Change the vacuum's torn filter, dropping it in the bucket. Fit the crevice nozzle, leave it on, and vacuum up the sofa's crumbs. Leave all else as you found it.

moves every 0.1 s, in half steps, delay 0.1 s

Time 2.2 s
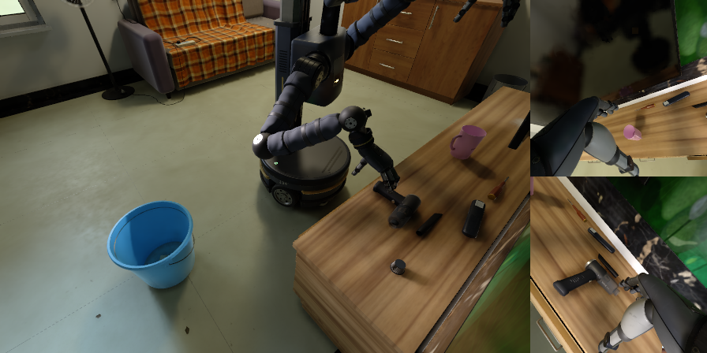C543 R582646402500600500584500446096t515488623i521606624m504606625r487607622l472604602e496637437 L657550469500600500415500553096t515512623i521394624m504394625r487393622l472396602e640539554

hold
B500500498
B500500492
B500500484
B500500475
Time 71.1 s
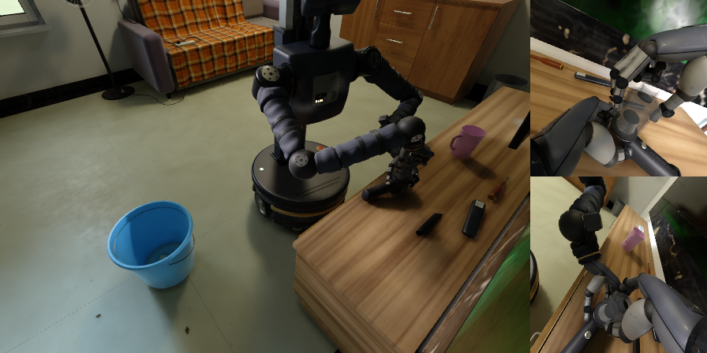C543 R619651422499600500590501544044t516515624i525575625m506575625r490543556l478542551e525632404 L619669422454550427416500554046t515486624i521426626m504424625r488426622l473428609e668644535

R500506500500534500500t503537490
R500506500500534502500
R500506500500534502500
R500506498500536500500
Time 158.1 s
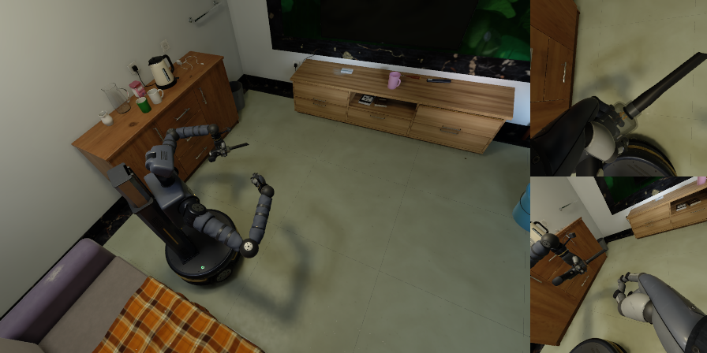C551 R433816498418549530543517589000t532578595i529610621m505540564r490537559l478537555e437804387 L378841588517576437520435427014t515472623i521438624m505447624r488442621l473429608e294794602

L469526538481470504500
L469526538482468502500
L467524538482468502500
L467522534483472504500
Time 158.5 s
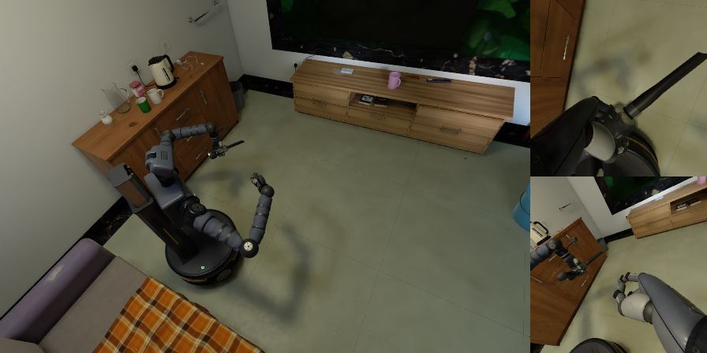C551 R433816498418549530543517589000t532578595i529610621m505540564r490537559l478537555e437804387 L372846596530567433534426442014t515472623i521438624m505447624r488442621l473429608e285795600

L481514520490482503500
L495504507
hold
hold
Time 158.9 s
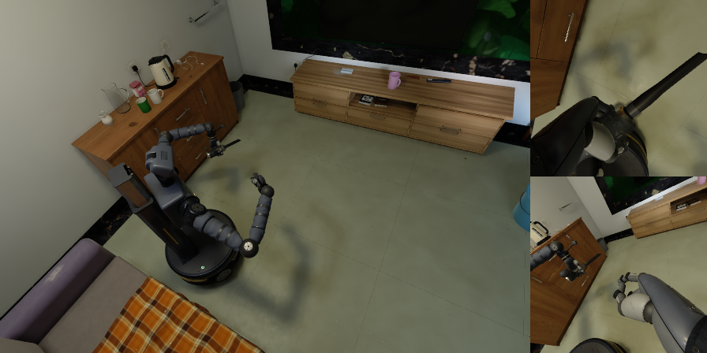C551 R433816498418549530543517589000t532578595i529610621m505540564r490537559l478537555e437804387 L369849600537563432541423451014t515472623i521438624m505447624r488442621l473429608e283795600

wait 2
L500496498
hold
L500498498
hold
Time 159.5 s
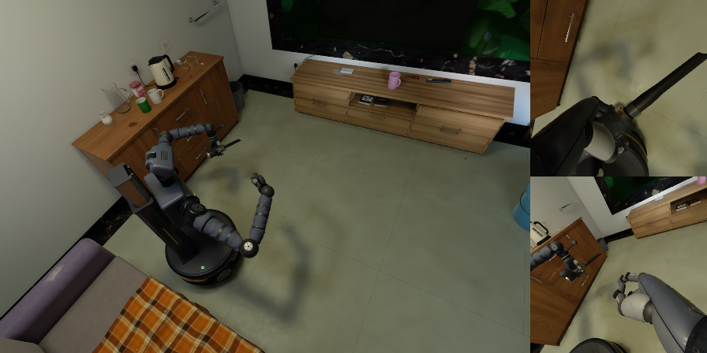C551 R433816498418549530543517589000t532578595i529610621m505540564r490537559l478537555e437804387 L369849599537564432541423450014t515472623i521438624m505447624r488442621l473429608e283795600

hold
L500498500
L498498502 B501500499
B504500499
L500498500 B509500498
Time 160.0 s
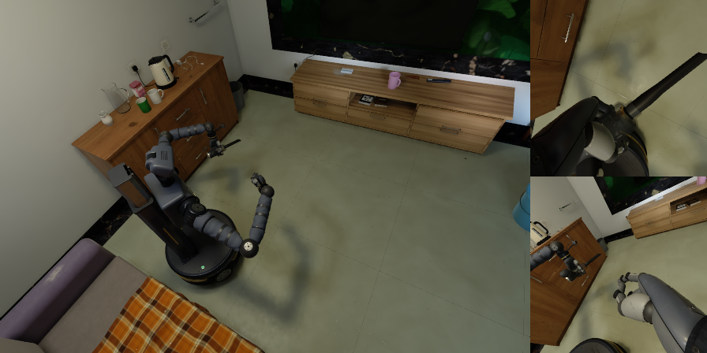C551 R434816499418549530543517589000t532578595i529610621m505540564r490537559l478537555e438804387 L370849600537564432541423450014t515472623i521438624m505447624r488442621l473429608e284795600

R500500502 B514500497
Lt501479494i500509498r500505498 B519500496
B524500496
B528500495
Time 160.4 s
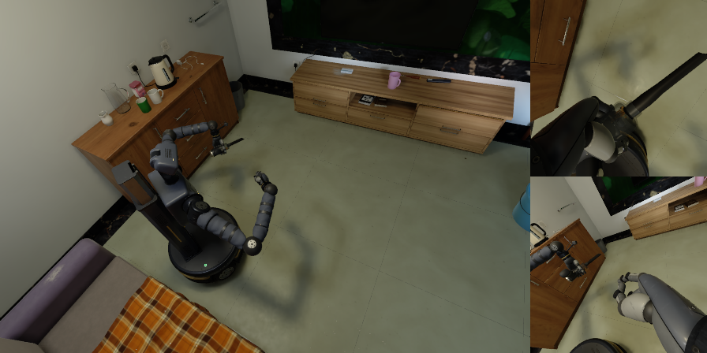C551 R440816502419549531544517588000t532578595i529610621m505540564r490537559l478537555e444804391 L378849604536564432540423450014t516472623i522438624m505447624r487442621l473429608e292795605

B533500495
B537500494
B541500493
B544500492
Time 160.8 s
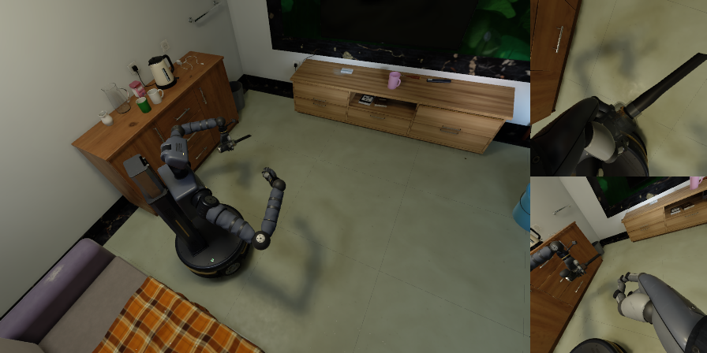C551 R454816510419549533546517587000t532578595i529610621m505540564r490537559l478537555e456804398 L394849612535564431540423449014t516472623i522438624m505447624r487442621l473429608e308795615

B548500491
B552499491
B556499490
B559499491
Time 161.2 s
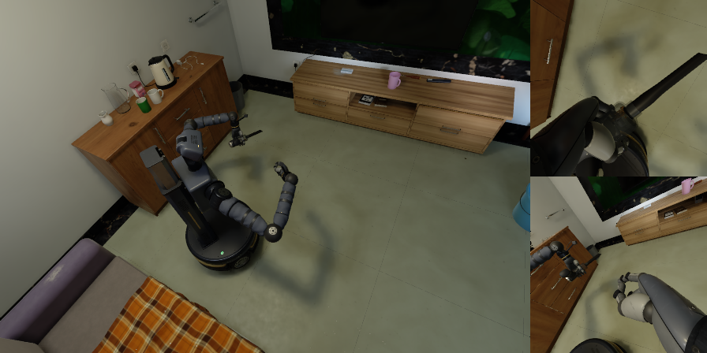C551 R477816520420549535548517586000t532578595i529610621m505540564r490537559l478537555e472804407 L420849625533564430538423448014t516472623i522438624m505447624r487442621l473429608e331795629

B561500492
B563499491
B566499488
B568499488
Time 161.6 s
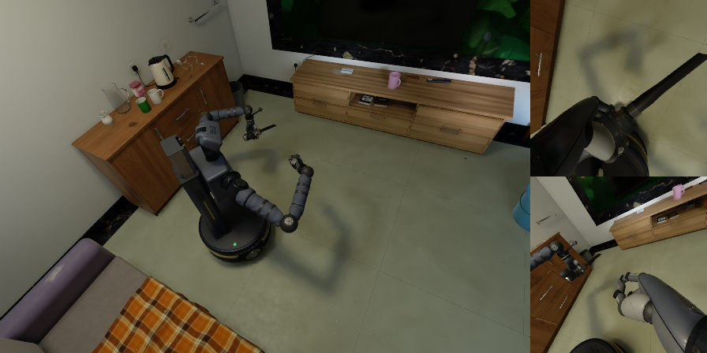C551 R499816530421549537551517584000t532578595i529610621m505540564r490537559l478537555e493804419 L445849637531564429536423447014t516472623i522438624m505447624r487442621l473429608e359795645

B570499490
B571499489
B572499489
B572499489
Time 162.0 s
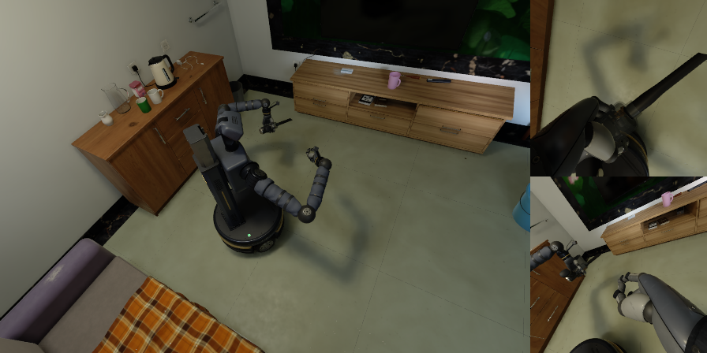C551 R527816542423549540554517583000t532578595i529610621m505540564r490537559l478537555e518804431 L477849650528564428534423446014t516472623i522438624m505447624r487442621l473429608e392795661

B573499489
B573499488
B573499488
B573499489
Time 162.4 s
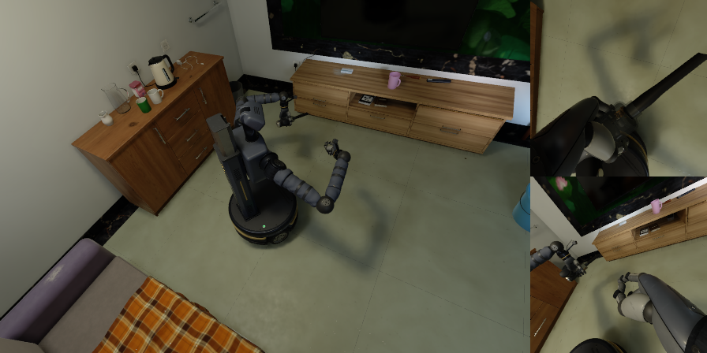C551 R557816553424549543557517580000t532578595i529610621m505540564r490537559l478537555e543804442 L511849663525564427532423444014t516472623i522438624m505447624r487442621l473429608e426795677

B572499489
B571499489
B569499489
B567499489
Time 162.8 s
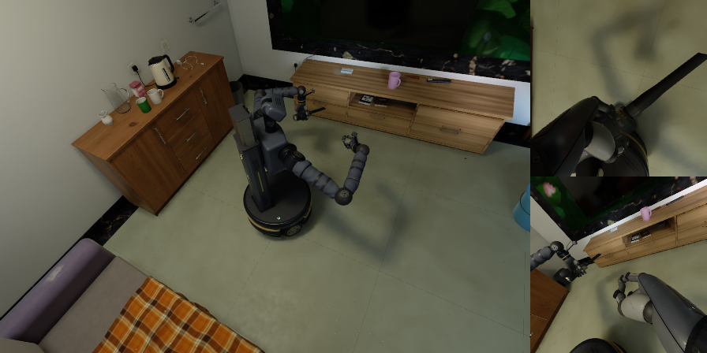C551 R586816562426549546560517578000t532578595i529610621m505540564r490537559l478537555e568804452 L544849674523564426530423443014t516472623i522438624m505447624r487442621l473429608e459795691

B565499490
B563500491
B560500491
B558499489
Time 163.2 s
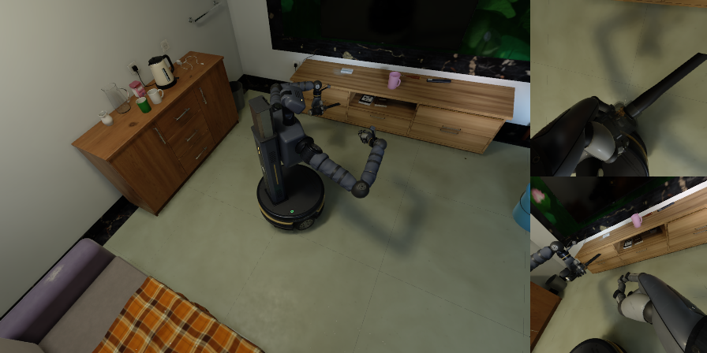C551 R612816571427549548562517577000t532578595i529610621m505540564r490537559l478537555e591804461 L573849683521564426529423443014t516472623i522438624m505447624r487442621l473429608e489795703

B555499489
R500500498 B551500493
B547500494
B543500492
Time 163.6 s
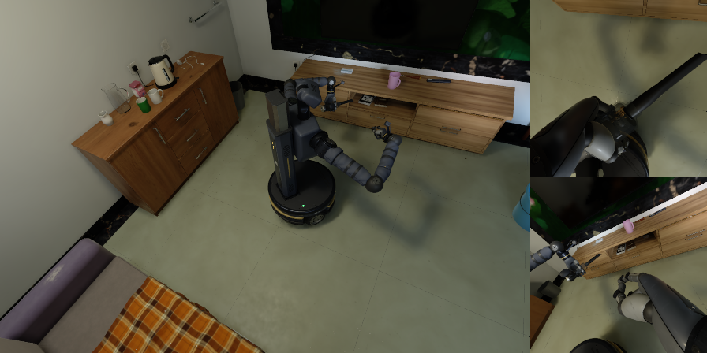C551 R634816576429549550564517575000t532578595i529610621m505540564r490537559l478537555e610804467 L598849690519564425527423442014t516472623i522438624m505447624r487442621l473429608e515795712

B540500492
B536500494
B531500494
B526500495
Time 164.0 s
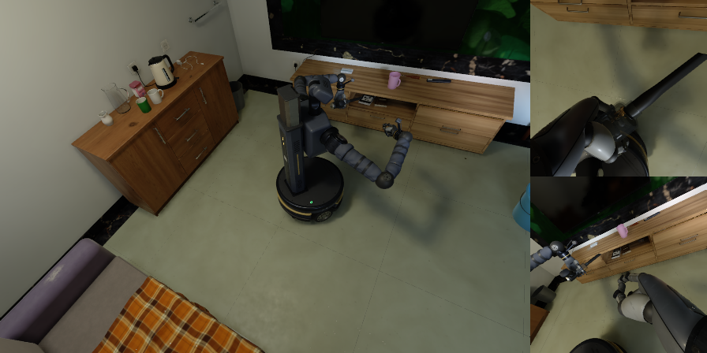C551 R649816579430549551566517574000t532578595i529610621m505540564r490537559l478537555e623804471 L615849694517564425526423441014t516472623i522438624m505447624r487442621l473429608e533795718

L498496500 B522500496
B518500497
B513500498
B508500498
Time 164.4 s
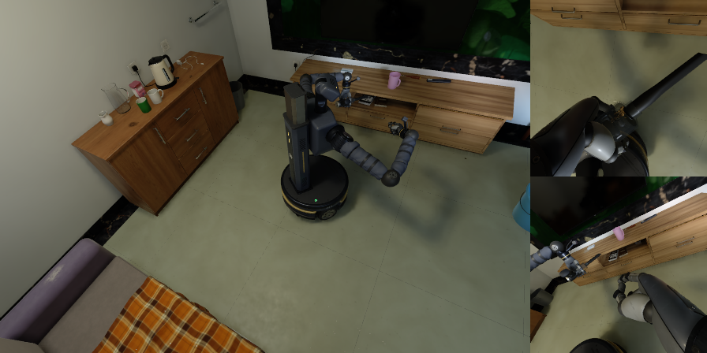C551 R657816581430549552566517573000t532578595i529610621m505540564r490537559l478537555e629804473 L624849696516564425525423441014t516472623i522438624m505447624r487442621l473429608e542795720

hold
B504500499
B509500500
B516500500
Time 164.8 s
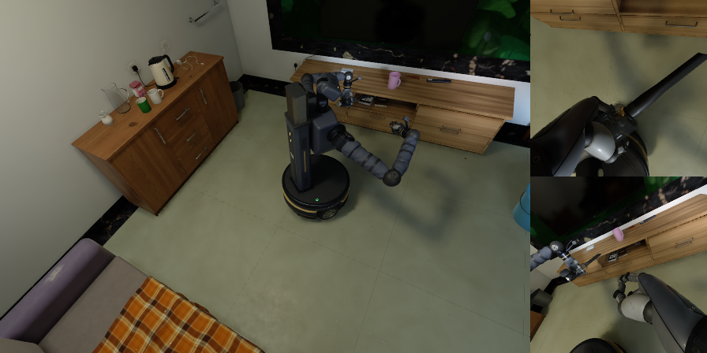C551 R659816582430549552566517573000t532578595i529610621m505540564r490537559l478537555e631804474 L626848697516564425525423441014t516472623i522438624m505447624r487442621l473429608e544795721

B523500500
B530500501
B536500501
B541500501
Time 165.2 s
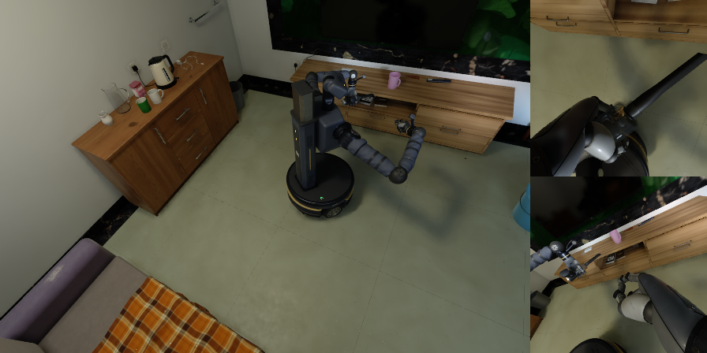C551 R671816586430549552566517573000t532578595i529610621m505540564r490537559l478537555e643804478 L639849701516564425525423441014t516472623i522438624m505447624r487442621l473429608e556795726

B547500501
B552500501
B557500500
B561500500
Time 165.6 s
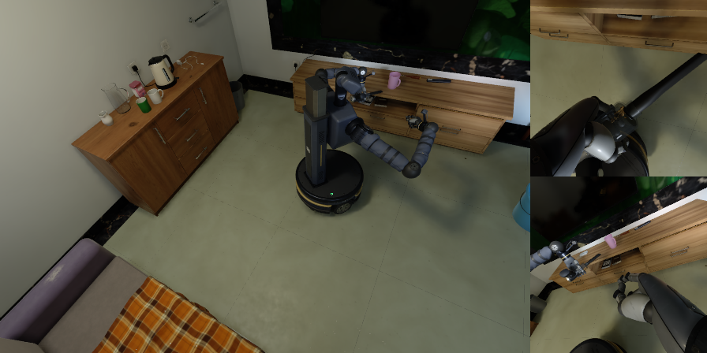C551 R692816594430549552566517573000t532578595i529610621m505540564r490537559l478537555e665804486 L660849709516564425525423441014t516472623i522438624m505447624r487442621l473429608e577795733

B564500500
B566500500
B568500500
B570500500
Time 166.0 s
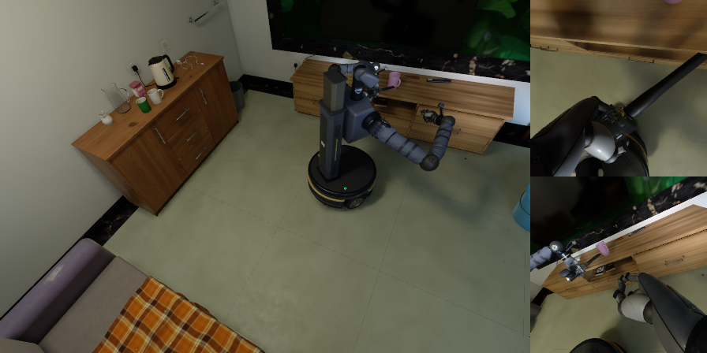C551 R720816604430549552566517573000t532578595i529610621m505540564r490537559l478537555e693804496 L688849719516564425525423441014t516472623i522438624m505447624r487442621l473429608e605795743

B571500500
B571500501
B570500501
B569500500
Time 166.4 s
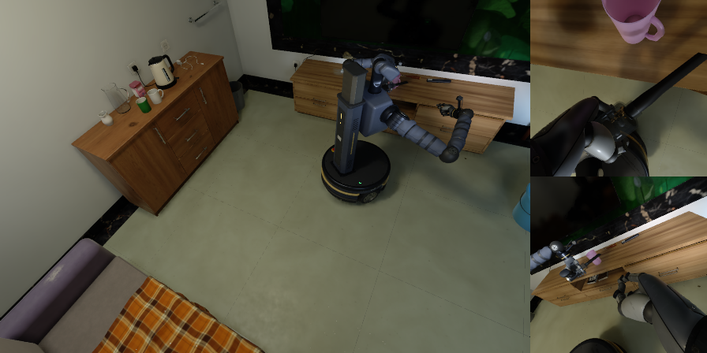C551 R750816615430549552566517573000t532578595i529610621m505540564r490537559l478537555e723804506 L717849730516564425525423441014t516472623i522438624m505447624r487442621l473429608e635795754

B567500500
B564500500
B560500500
B556500500
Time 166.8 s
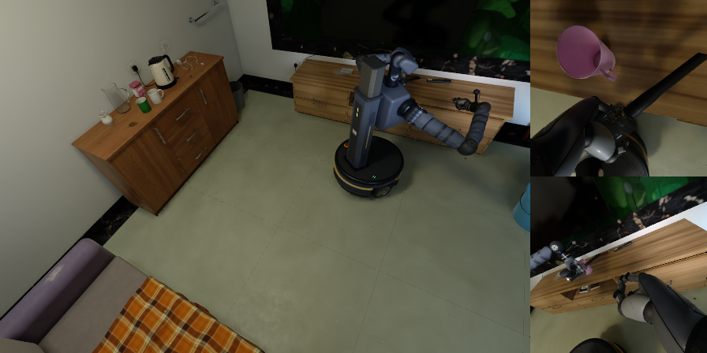C551 R780816625430549552566517573000t532578595i529610621m505540564r490537559l478537555e750804516 L747849740516564425525423441014t516472623i522438624m505447624r487442621l473429608e662795764

B552500500
B548500500
B542500501
B536500501
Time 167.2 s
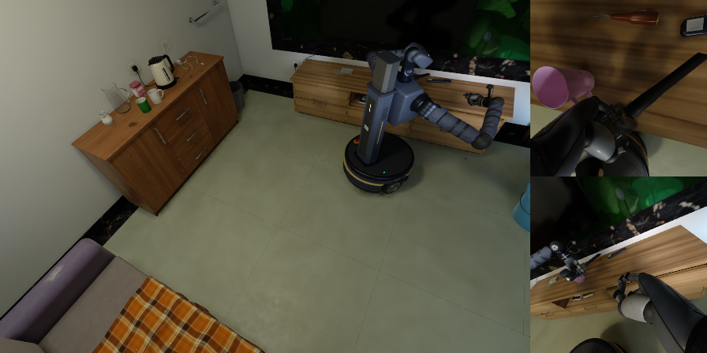C551 R797816632430549552566517573000t532578595i529610621m505540564r490537559l478537555e770804524 L765849747516564425526423441014t516472623i522438624m505447624r487442621l473429608e682795771

B529500500
B523500500
B517500500
B510500500
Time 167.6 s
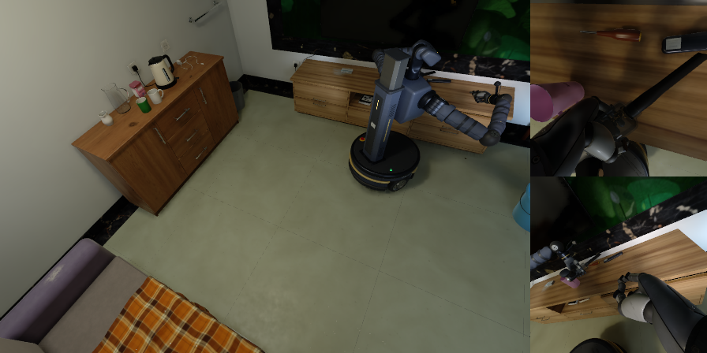C551 R808816636430549552566517573000t532578595i529610621m505540564r490537559l478537555e780804527 L775849751517564425526423441014t516472623i522438624m505447624r487442621l473429608e692795775

hold
hold
hold
hold
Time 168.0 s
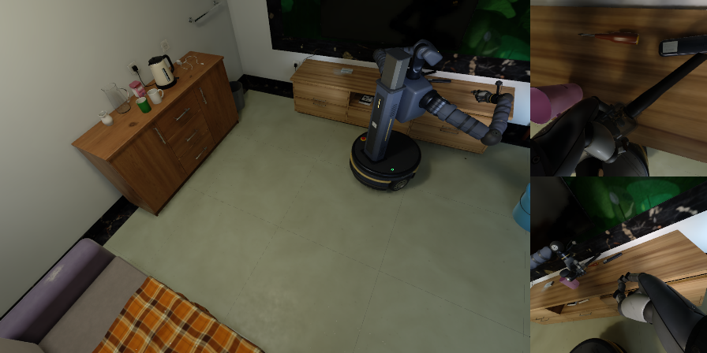C551 R808816636430549552566517573000t532578595i529610621m505540564r490537559l478537555e781804528 L775849751517564425526423441014t516472623i522438624m505447624r487442621l473429608e693795775

hold
L539504483511510495500
L577510465521520491500
L592512457526522489500
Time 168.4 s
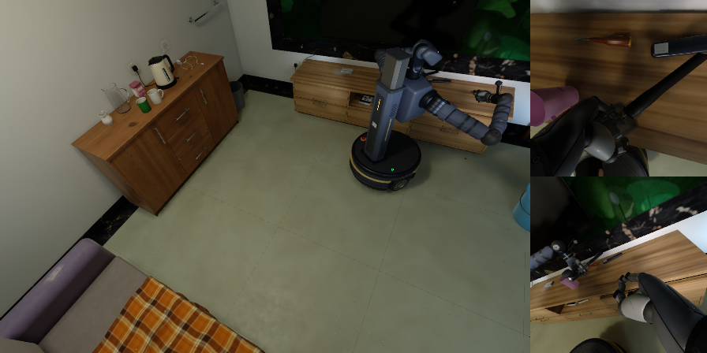C551 R808816636430549552566517573000t532578595i529610621m505540564r490537559l478537555e781804528 L783850747514569429518427434014t516472623i522438624m505447624r487442621l473429608e701797774

L590512459528522487500
L588510459528522487500
L590512459528522487500
L590512459526522487500
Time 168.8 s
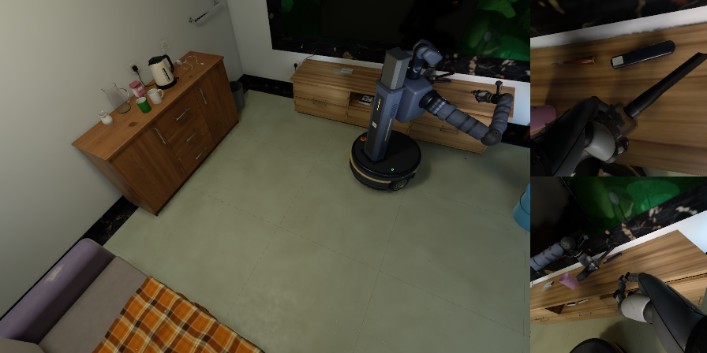C551 R808816636430549552566517573000t532578595i529610621m505540564r490537559l478537555e781804528 L803854739510581442499442418014t516472623i522438624m505447624r487442621l473429608e720800768

L588512457526522487500e580500460
L588512459528520487500e581496454
L590510459528520487500e575498449
L590512459526522487500
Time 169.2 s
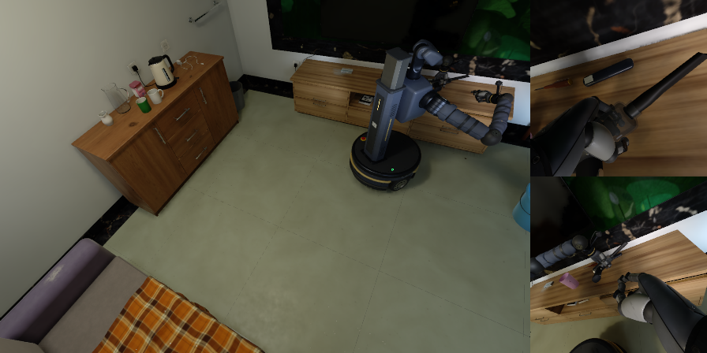C551 R808816636430549552566517573000t532578595i529610621m505540564r490537559l478537555e781804528 L823858730510590458480460410014t516472623i522438624m505447624r487442621l473429608e737800758

L588512459526522487500
L584514460526522487500
L579516462526520487500
L569522468522516489500
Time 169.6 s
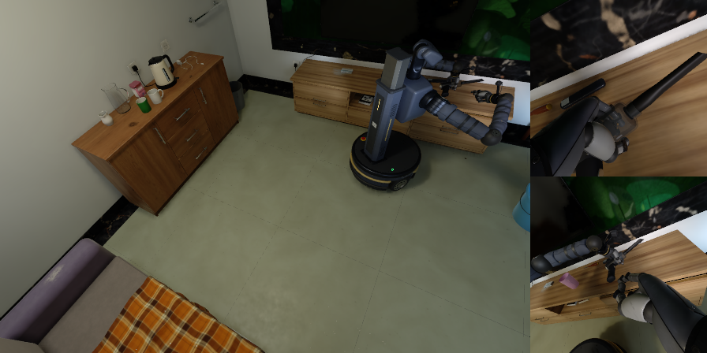C551 R808816636430549552566517573000t532578595i529610621m505540564r490537559l478537555e781804528 L842862722513596474462481410014t516472623i522438624m505447624r487442621l473429608e751802744

L556528473517514492500
L541534481513510494500
L528534485511508495500
L515530494e511510475
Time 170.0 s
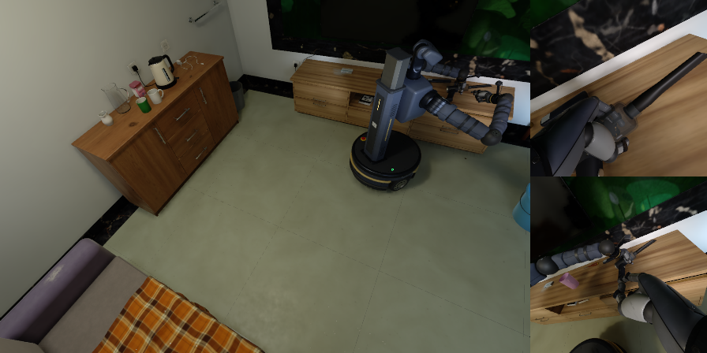C551 R808816636430549552566517573000t532578595i529610621m505540564r490537559l478537555e781804528 L851869718516597483453492412014t516472623i522438624m505447624r487442621l473429608e758806733

L506522497e504506486
L502510500e503502494
hold
L500498502502500500500
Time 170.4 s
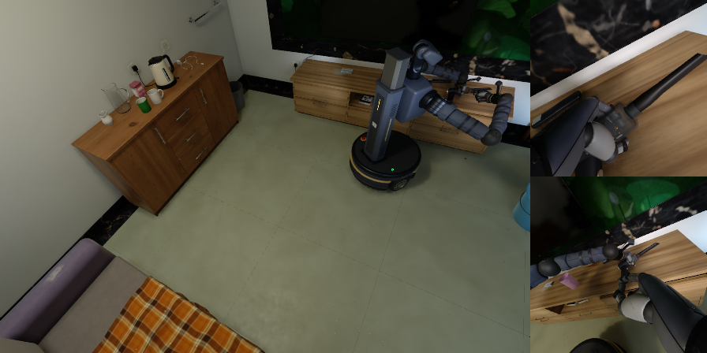C551 R808816636430549552566517573000t532578595i529610621m505540564r490537559l478537555e781804528 L852873717516597483453493412014t516472623i522437624m505447624r487442621l472429608e758807732

hold
Lt500479494i499511497m500504498r501503499l501502500
L500500500t500484496i499508498m500503499
L500500500500500498500t500495499i500503500m500501500r500501500l500501500
Lt500501500i500499500m500499500r500499500l500499500
